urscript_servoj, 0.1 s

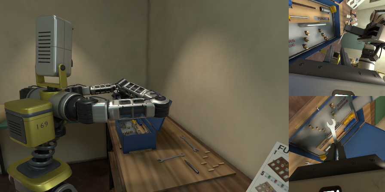R joints 92 55 -77 130 -108 91 -39, 430 -184 223, 50 2 -87, 81 36 47, 8. L joints 85 5 -79 46 -41 93 -16, 461 -76 227, -57 -65 -50, -55 -14 82, 22. Torso joints 403. Base. Camera -409 -738 549, 85 48 -22, 49 -87 2
servoj([1.6050, 0.9676, -1.3422, 2.2619, -1.8891, 1.5858, -0.6797]) # right
rq_move(235) # right
servoj([1.4846, 0.0864, -1.3768, 0.8002, -0.7115, 1.6285, -0.2773]) # left
rq_move(204) # left
set_torso([0.403])
set_base([0.000, 0.000, 0.0000])

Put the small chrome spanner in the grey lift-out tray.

servoj([1.6094, 0.9095, -1.3639, 2.2283, -1.9317, 1.5756, -0.7959]) # right
rq_move(255) # right
servoj([1.4688, -0.0388, -1.3412, 0.5881, -0.7007, 1.7053, -0.4625]) # left
set_base([0.000, 0.000, 0.0002])
